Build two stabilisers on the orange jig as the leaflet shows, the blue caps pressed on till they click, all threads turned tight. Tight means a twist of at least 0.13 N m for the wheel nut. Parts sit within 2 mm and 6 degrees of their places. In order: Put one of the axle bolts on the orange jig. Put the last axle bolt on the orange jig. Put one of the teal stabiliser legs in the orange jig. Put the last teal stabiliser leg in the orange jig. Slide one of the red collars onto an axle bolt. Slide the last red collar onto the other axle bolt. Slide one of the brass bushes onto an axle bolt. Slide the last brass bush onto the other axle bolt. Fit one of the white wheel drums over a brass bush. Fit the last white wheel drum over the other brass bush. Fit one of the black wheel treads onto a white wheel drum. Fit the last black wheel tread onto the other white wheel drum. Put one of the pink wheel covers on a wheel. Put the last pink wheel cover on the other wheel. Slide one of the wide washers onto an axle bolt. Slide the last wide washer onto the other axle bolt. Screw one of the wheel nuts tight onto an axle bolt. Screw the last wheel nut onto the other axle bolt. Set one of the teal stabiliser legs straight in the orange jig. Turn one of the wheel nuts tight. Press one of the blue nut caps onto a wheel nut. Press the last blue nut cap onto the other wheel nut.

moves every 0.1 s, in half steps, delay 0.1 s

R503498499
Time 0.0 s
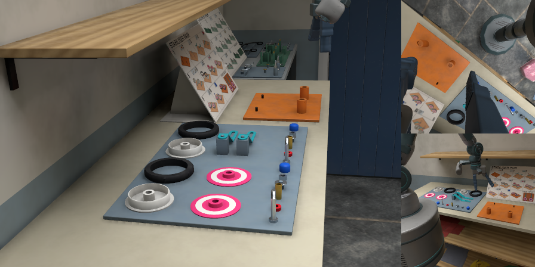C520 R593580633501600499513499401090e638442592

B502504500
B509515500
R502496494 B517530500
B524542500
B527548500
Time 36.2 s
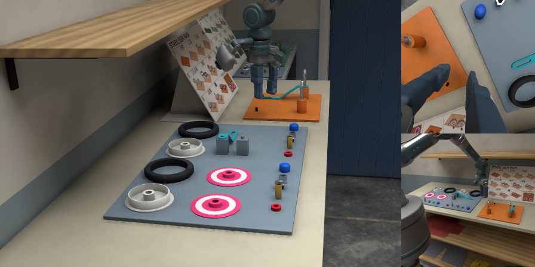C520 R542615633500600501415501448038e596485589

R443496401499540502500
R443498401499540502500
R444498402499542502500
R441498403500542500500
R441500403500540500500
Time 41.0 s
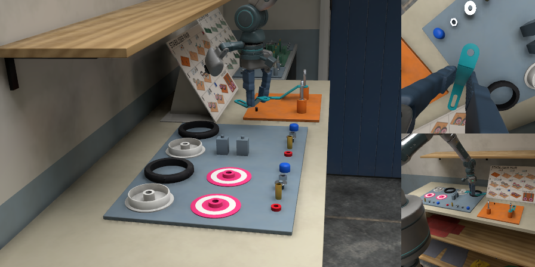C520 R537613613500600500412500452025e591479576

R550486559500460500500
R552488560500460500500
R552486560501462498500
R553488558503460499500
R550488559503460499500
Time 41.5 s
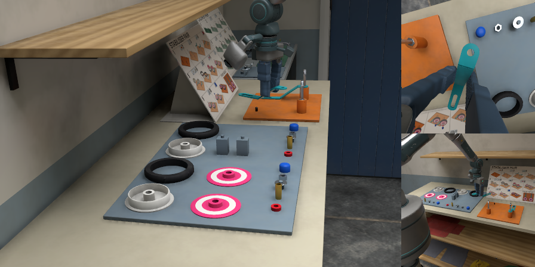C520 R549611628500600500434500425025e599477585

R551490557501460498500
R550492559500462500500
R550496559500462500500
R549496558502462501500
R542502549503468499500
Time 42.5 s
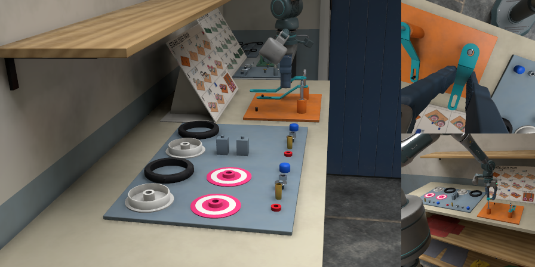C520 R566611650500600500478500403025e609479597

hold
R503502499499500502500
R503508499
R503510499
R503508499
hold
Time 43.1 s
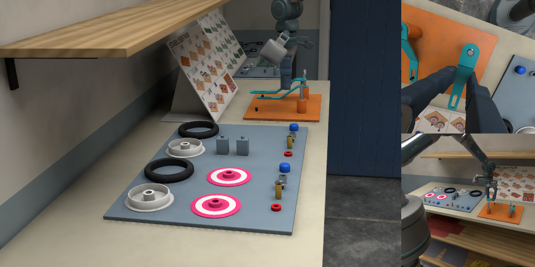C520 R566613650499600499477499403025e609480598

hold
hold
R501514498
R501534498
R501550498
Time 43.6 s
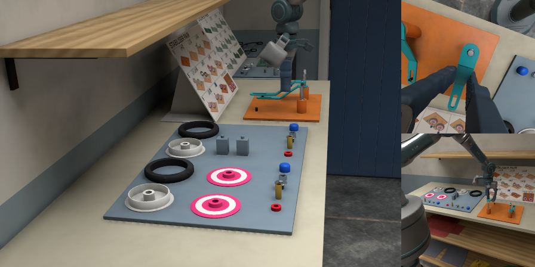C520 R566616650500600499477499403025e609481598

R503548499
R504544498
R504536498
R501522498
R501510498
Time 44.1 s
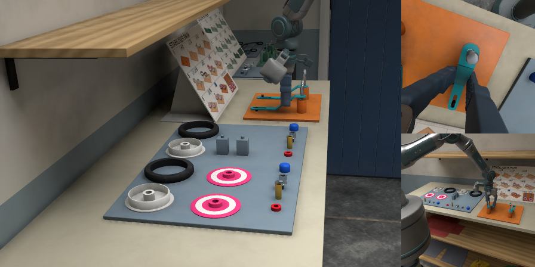C520 R566628650500600499477499403025e606490601

hold
R503498499500500500513
R502496497
hold
hold
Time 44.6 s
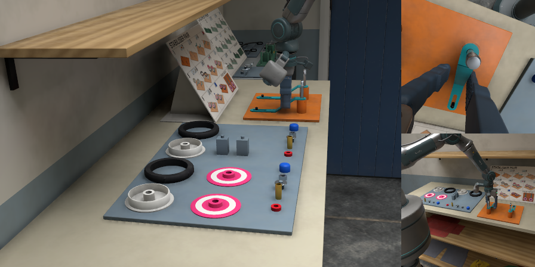C520 R566629650500600499477499403038e606492602

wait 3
R502484497
R502470494
R499448480499496502500
R497440460497492501489
R492444431496486502500
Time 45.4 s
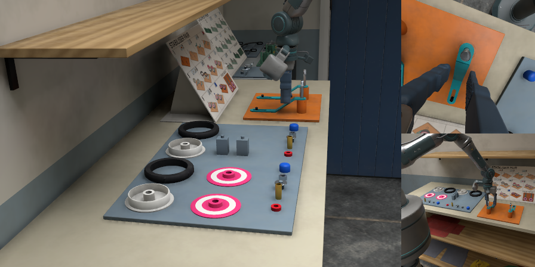C520 R566622647499600499479499402038e607487600

R489462403494480501500
R488478385493476500500
R489484384491474499500
R489486384490474501500
R489488384490476501500
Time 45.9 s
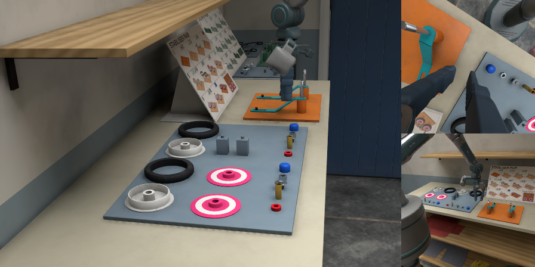C520 R563615626499600495495495400027e605474589

R489492384491476499500
R489496384491476499500
R489498384491474499500
R489500384491474499500
R489504384491476499500
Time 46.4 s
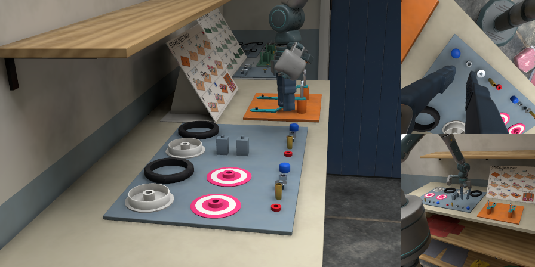C520 R560614594502599487519487403027e600468576

R489510384491476499500
R490514386491476499500
R491522389492476497500
R491534399492478497500
R493544415492482497500
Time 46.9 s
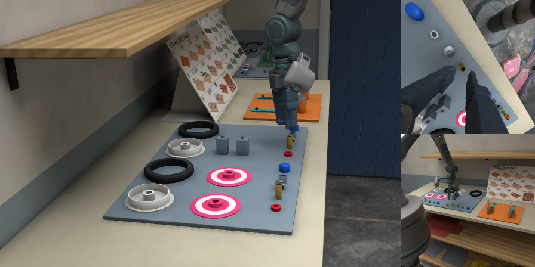C520 R558618566507598482538481410027e592468563

R495544445496488500500
R500538471497494501500
R502522489
hold
hold
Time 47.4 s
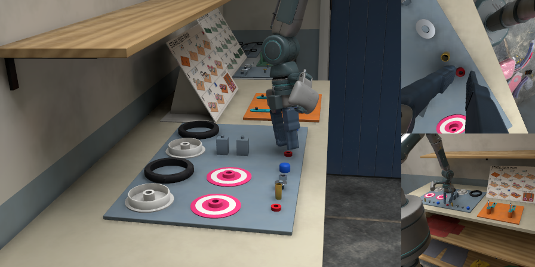C520 R557627556510598480545478413027e584475557

hold
R501512498
R501524498497500501500
R500528500
R499518502
R502512501
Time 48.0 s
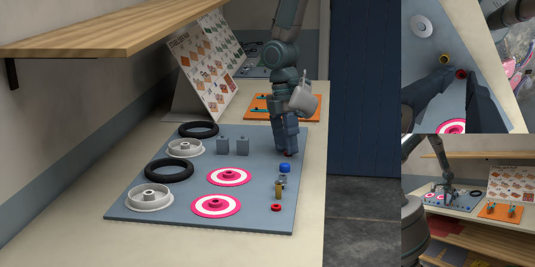C520 R557630556509597479545477414027e582479559

R503508499
R503508499500500500490
hold
hold
hold
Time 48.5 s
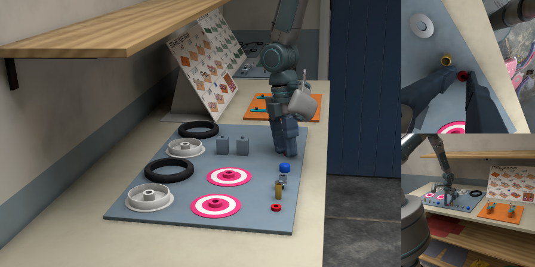C520 R556632557509598480545478414025e581480559

hold
hold
R504502498500500500496
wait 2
R505480496
R506456502500502500500
R510426521500504500500
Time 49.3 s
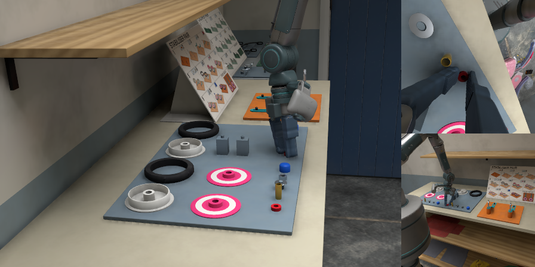C520 R556632557509597479545477414020e582480559

R516414546500508500500
R519416570500512500500
R525430587501514498500
R526446596501514498500
R528454601501516498500
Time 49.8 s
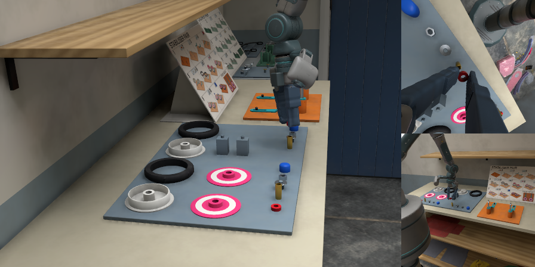C520 R559615567507597478539477411020e594466564

R530462605501516498500
R529466607501516498500
R530474608501516498500
R530478608500518500500
R530480608502518501500
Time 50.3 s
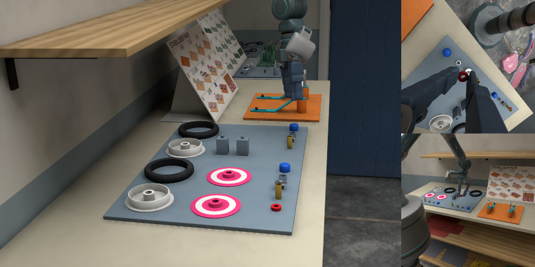C520 R565605593505597477527476407020e605463577

R530482608503516499500
R529486609503516499500
R531488611501518498500
R531490611500518500500
R532492609502518501500
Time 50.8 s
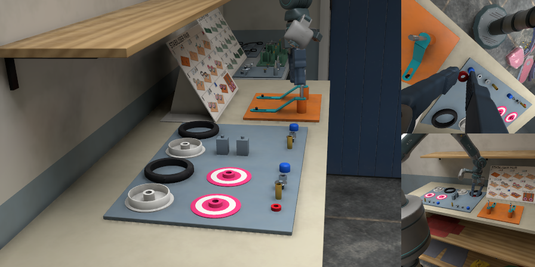C520 R572602621502597476512476404020e613468590

R530494608502516501500
R529496609503516499500
R529498609503516499500
R531500611503518499500
R532500609502518501500
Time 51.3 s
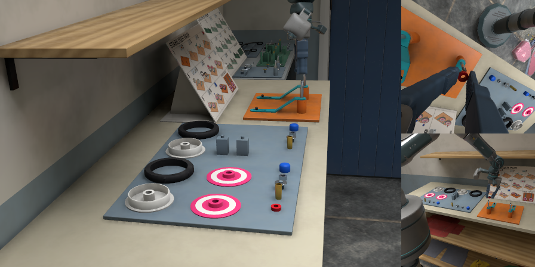C520 R579601652498597476496476403020e620478603

R530504608502518501500
R529508602502516501500
R526510593503514499500
R519512570503512499500
R514514545
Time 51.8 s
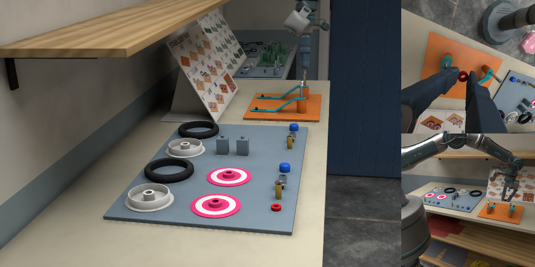C520 R586603678495597477483476405020e626497616

R509508520502504501500
hold
hold
hold
R501498498
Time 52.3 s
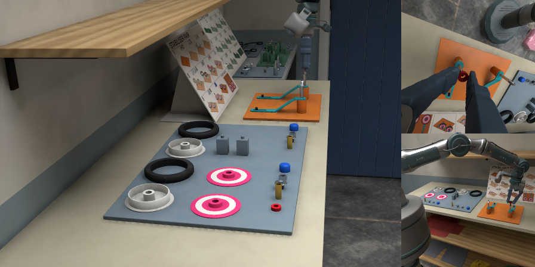C520 R588605685494597478479477405020e627504619

hold
hold
R502500497
R501504498
R503508499
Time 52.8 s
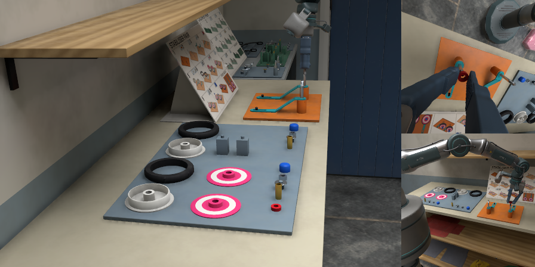C520 R588605685494597478479477405020e627504619

R503508499
hold
hold
R502496497
hold
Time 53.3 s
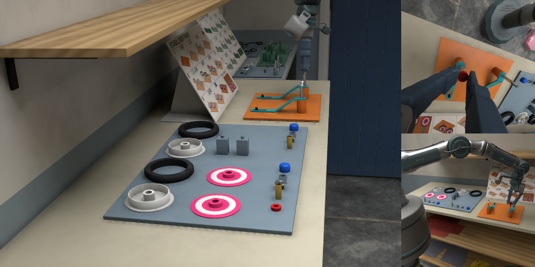C520 R588607685494597478479477405020e627506619

hold
R502514497508500498500
R502530497515500495500
R502542497518500495500
R501544498514498497500
R504542498510500499500
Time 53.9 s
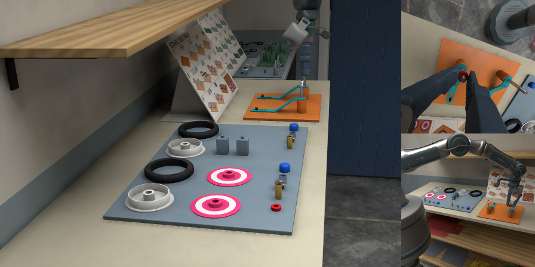C520 R587612685496599485478484404020e625503618

R504538498504500500500
R504522498
R504512498
hold
R502498497500500500510
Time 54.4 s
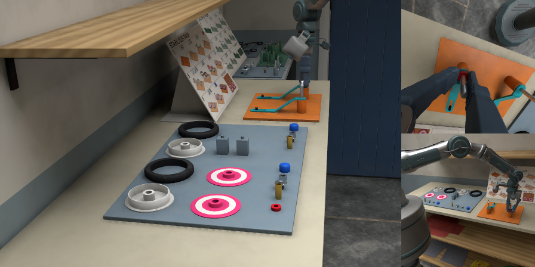C520 R588621685496599489479488403020e624506618

hold
hold
hold
hold
R502496497
hold
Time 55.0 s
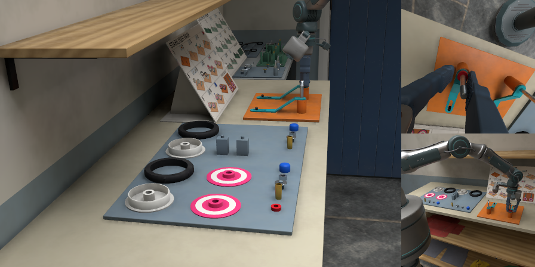C520 R588621685497599489479488403030e624506618

hold
hold
R502484497
R500466496
R500434496
R501414491
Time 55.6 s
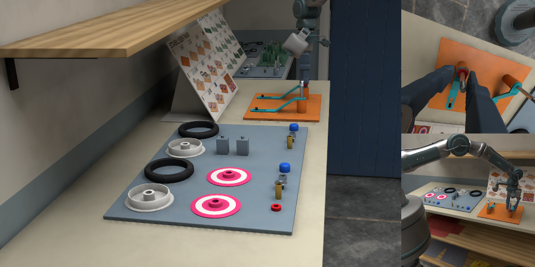C520 R587617684497599489479488403030e624504618

R495408468500498500500
R486422434498494499497
R476444404497490501500
R473464390497488501500
R474478386497488501500
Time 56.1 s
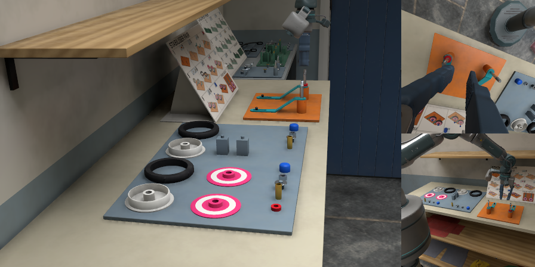C520 R584599671497599489483488402030e624484609

R472484384496488500500
R472488382496490500500
R472492382497490501500
R473492383497488501500
R473494383497488501500
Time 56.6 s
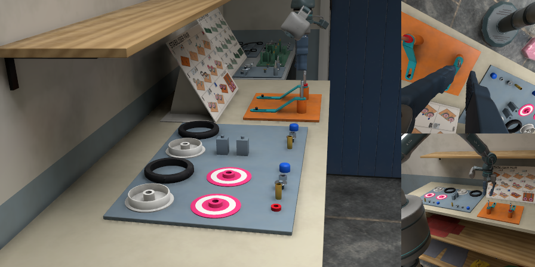C520 R577596642498599487493487401027e619468595

R473496383496488500500
R473500383496488500500
R473500383496488500500
R473500383497490501500
R473502383496490502500
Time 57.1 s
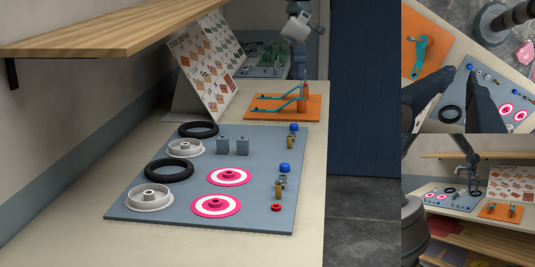C520 R571596616500599485502485401027e614459581

R473504383496488502500
R472504384497488501500
R472504384497488501500
R473508383496488500500
R473508383496488500500
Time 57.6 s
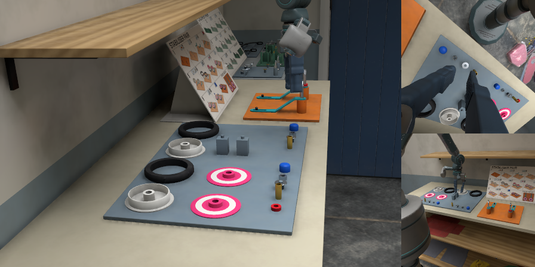C520 R563598584502599484513484402027e607455567

R473508383497488501500
R473510383496490502500
R473512383496490502500
R472512384497488501500
R472514384497488501500
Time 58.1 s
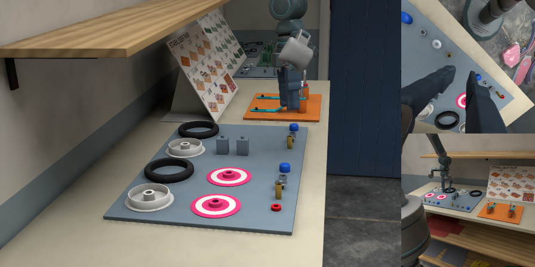C520 R556601555504598482522482404027e600455553

R472516384496488500500
R472518384496490500500
R472518384497490501500
R472520384496488502500
R473524387496488502500
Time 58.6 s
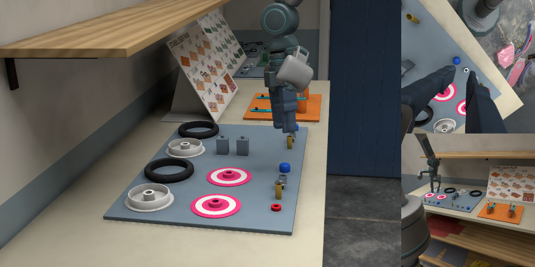C520 R550605529506598482530481407027e592458536

R472526389496488500500
R472530389497490501500
R472536389497490501500
R474542393497490501500
R476548404496490500500
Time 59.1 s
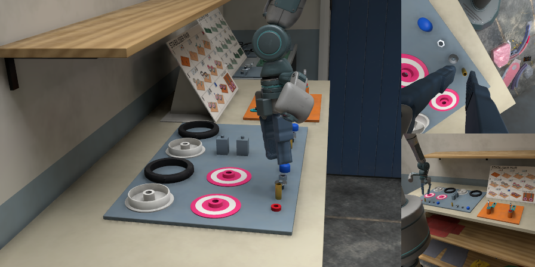C520 R543614499509598481540479411027e585467519

R479554418497492501500
R485552445
R492544471497498501500
R497524491
R500508500
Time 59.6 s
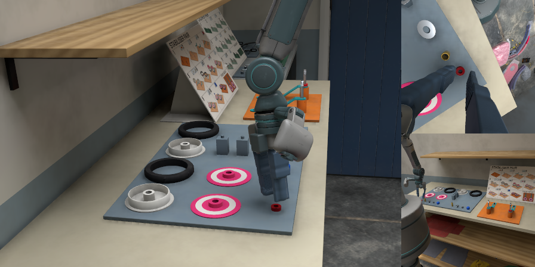C520 R539626484510598481544478413027e578479507

R499498502499500502500
hold
R502498501
hold
hold
R502496504
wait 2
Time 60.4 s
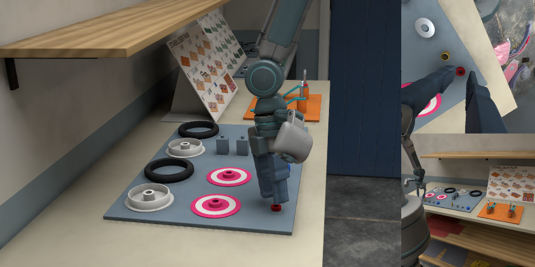C520 R539627484510597480545477413027e578480508

hold
R503514499
R503526499
R502528501
R498518503
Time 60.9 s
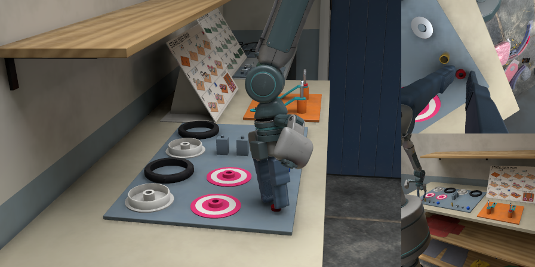C520 R539631484510597480545477413027e577483507

R500512504
R502510504
hold
R504508500500500500490
hold
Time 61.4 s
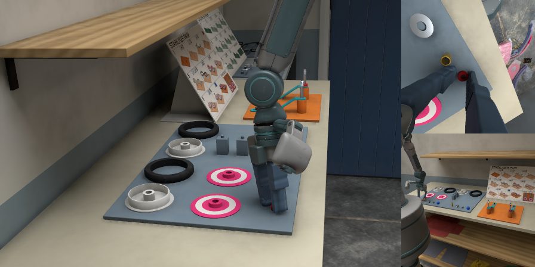C520 R539633484510598480545478413026e575485507

hold
hold
hold
hold
R504480500
R507456504
